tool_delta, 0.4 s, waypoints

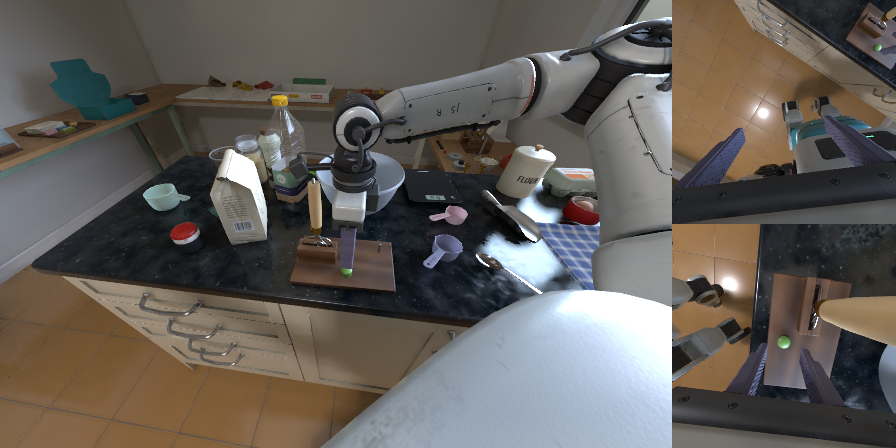R 26 358 313, 0 100 0, 14 0 99, 52. L -243 37 -23, 0 100 0, 85 0 53, 128. Base. Head -32 42. Camera 1349, 0 67 74, 100 0 0

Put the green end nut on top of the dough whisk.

R501500521500500500494 L500500500 E501500
